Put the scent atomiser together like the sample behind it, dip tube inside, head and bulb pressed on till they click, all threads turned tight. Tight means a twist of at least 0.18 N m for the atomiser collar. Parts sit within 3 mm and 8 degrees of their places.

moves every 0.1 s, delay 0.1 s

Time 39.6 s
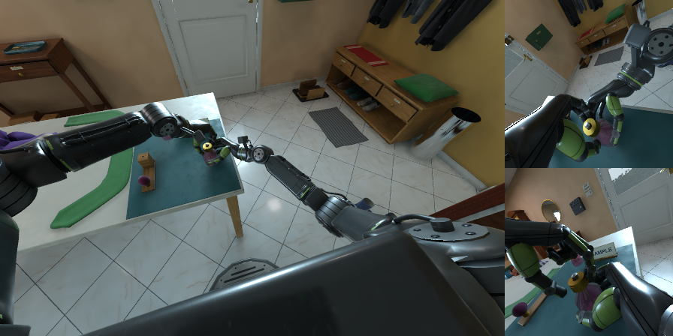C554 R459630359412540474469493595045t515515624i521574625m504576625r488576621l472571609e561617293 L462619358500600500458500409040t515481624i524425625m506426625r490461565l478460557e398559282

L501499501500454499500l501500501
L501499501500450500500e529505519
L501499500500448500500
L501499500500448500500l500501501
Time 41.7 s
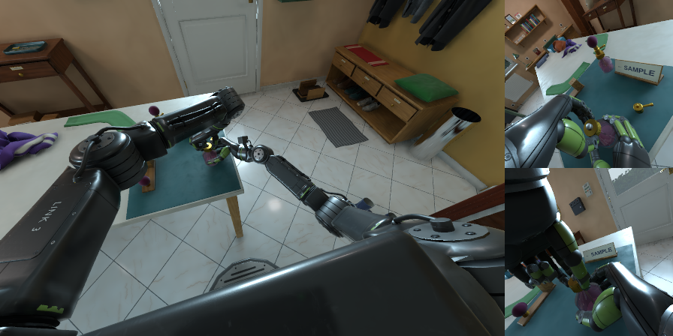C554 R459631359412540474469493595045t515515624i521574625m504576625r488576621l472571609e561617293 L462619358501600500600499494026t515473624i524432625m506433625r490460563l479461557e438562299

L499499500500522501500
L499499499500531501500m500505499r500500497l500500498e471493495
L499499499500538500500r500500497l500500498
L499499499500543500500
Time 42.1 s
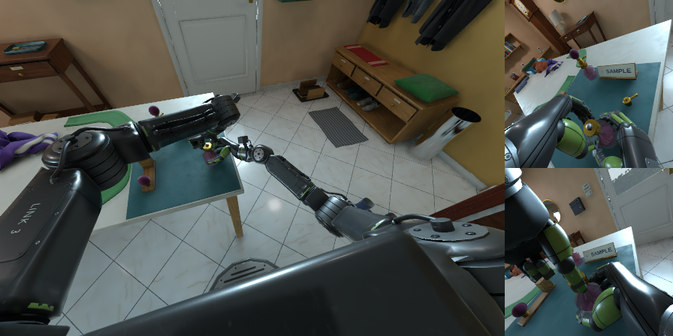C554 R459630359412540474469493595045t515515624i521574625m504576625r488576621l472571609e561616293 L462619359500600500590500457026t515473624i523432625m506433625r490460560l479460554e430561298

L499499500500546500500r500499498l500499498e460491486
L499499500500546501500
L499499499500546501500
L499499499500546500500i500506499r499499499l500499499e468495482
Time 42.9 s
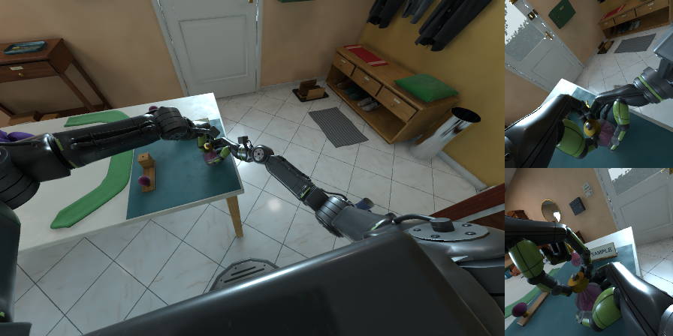C554 R459631359412540474469493595045t515515624i521574625m504576625r488576621l472571609e561617293 L462619359500600500473500404025t516473624i524431625m506433625r490458557l478459551e400556284

L500498501500533500500
L500499500500531500500
L500499499500532501500
L500499500500533501500e511523506
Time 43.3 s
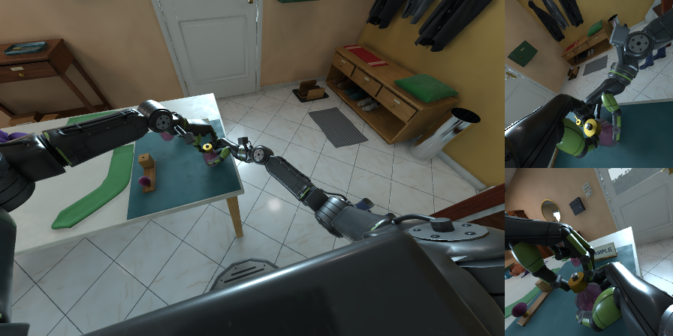C554 R459631359412540475469493595045t515515624i521574625m504576625r488576621l472571609e561617293 L462620359500600500430500429026t515473624i524432626m506433625r490458556l478459551e399556283

L501499499500537501500e519526511
L501499498500543501500
L500499499500541501500
L500499499500533501500
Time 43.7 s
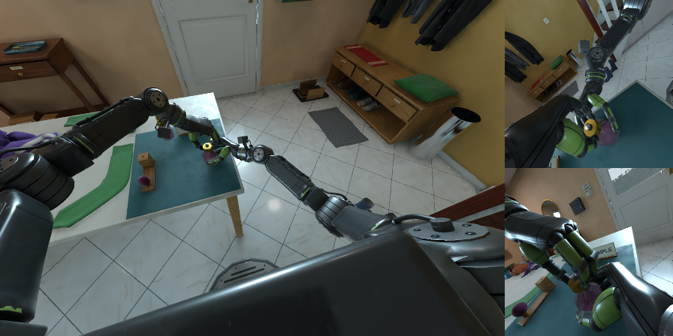C554 R459630359412540475469493595045t515515624i521574625m504576625r488576621l472571609e561617293 L462618359501600500402501480026t514473624i524432626m506433625r490458556l478459551e407564287

L501499498500521501500
hold
hold
L499499499501499501500t502490497i499505498
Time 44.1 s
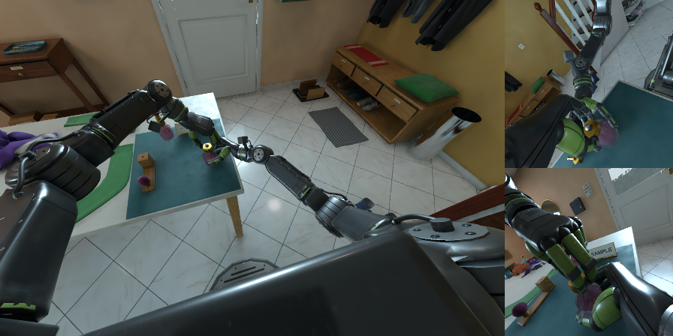C554 R459631359412540474469493595045t515515624i521574625m504576625r488576621l472571609e561617293 L462619358501600500400501505026t514473624i524433625m506433625r490458556l478459551e416564292

L499499499501496501500t501495499i500502499m500502499
L499499498500491500500t500501500i500499500m500499500
L499499499500485500500t500503500i500498500m500498500
L499499499500472500500t500505500i500496500m500496500
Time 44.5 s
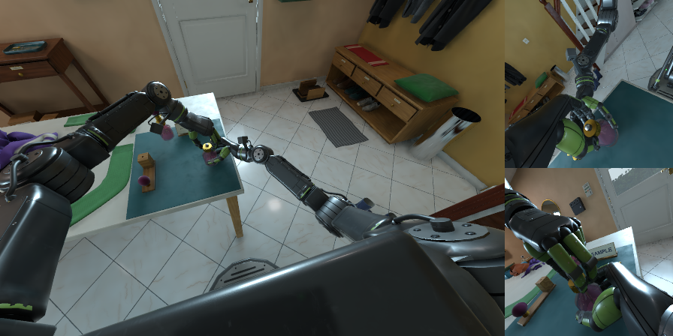C554 R459630359412540474469493595045t515515624i521574625m504576625r488576621l472571609e561617293 L462619358500600501400500495028t513474624i524431625m506431625r490458556l478459551e414564291

L499500499500460499500t501507500i500493500m500493500r500502502l500501502e468495482
L500499499501460498500i500494500r500502506l501502505
L501498499501464498500t501503500i500497500m500498500l500501504
L501498499500466498500t501501500i499500500
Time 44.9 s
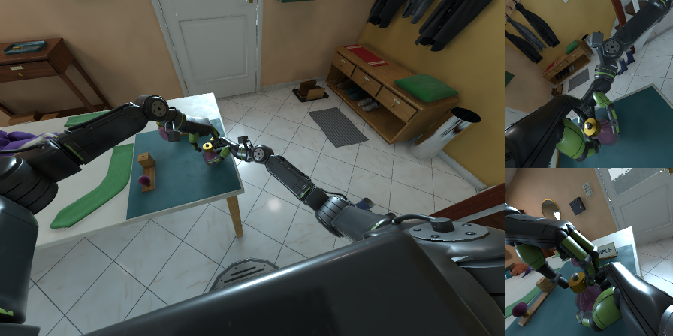C554 R459631359412540474469493595045t515515624i521574625m504576625r488576621l472571609e561617293 L462619359500600501417500444042t514481624i524424625m506424625r490460560l479460554e402562284

L501499499500466499500i500501500r500500502l500500502
Rt500543486m501485495r500496500 L501500499500466499500i500501500r500500502e498496499
L502499499500465499500r500500502
L501499499500461499500r500500502l500500502
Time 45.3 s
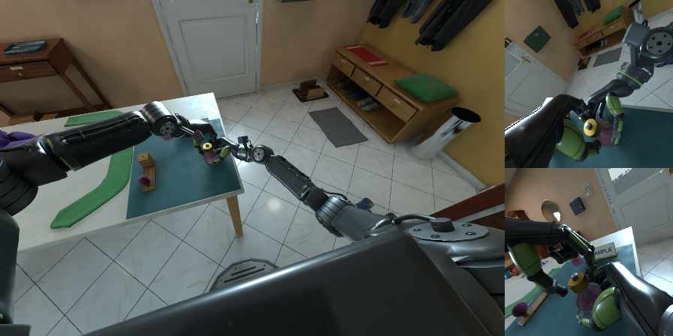C554 R459630359412540474469493595045t515515624i521574625m504576625r488576621l472571609e561616293 L462619359500600500456500410041t515481624i524425625m506425625r490460563l478460557e398558282

L501499500500457500500r500500502
L501500500500453500500r500500502e523503516
L501499501500450499500l501500501
L501498501500448499500
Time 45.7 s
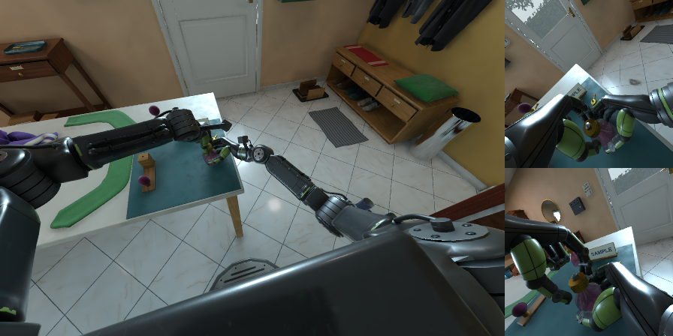C554 R459630359412540474469493595045t515515624i521574625m505576625r487576622l472571609e561617294 L462619359500600501521500402041t515481624i524425625m506425625r490460566l478460559e404560287

L501499500500448500500
L501499500500448500500l500501501e547506519
L500499499500448500500
Rt502544485i500478494r500495499 L500499499500452500500e546501512
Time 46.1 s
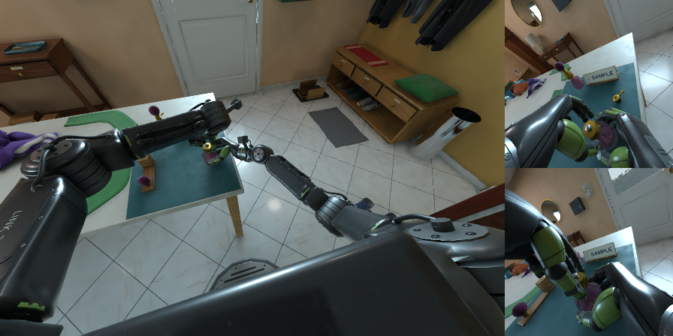C554 R459630359412540474469493595045t515515624i521574625m505576625r487576622l472571609e561616294 L462618359501600501584500446041t515481624i524425625m506425625r490460566l479461560e422563295

L500500498500459500500e542495510
L500498499500474500500e527490506
L500499498500490500500
hold
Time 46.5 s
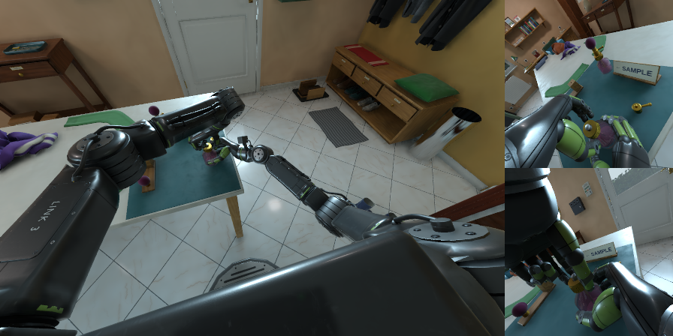C554 R459630359412540474469493595045t515515624i522574625m505576625r487576621l472571609e560616293 L462619359500600500600500494041t515481624i524425625m506425625r490460566l478461560e438562299

hold
Lt500498500i500502500m500503500
Lt500488500i500512500m500512500
hold
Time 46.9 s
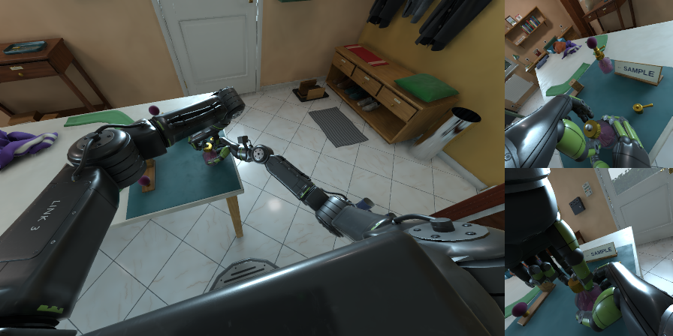C554 R459630359412540474469493595045t515515624i522574625m505576625r487576621l472571609e561616293 L462619359500600500600500494038t515480624i524427625m506427625r490460566l478461560e438561299

Lt500498500i500501500m500501500
Lt501495498i499500499m500502498r500500498l500499498
Rt502543486i499479495 Lt501489497i499503498m500504497r500500497l501500497
Lt501488497i499505499m500505498r500500497l501499497
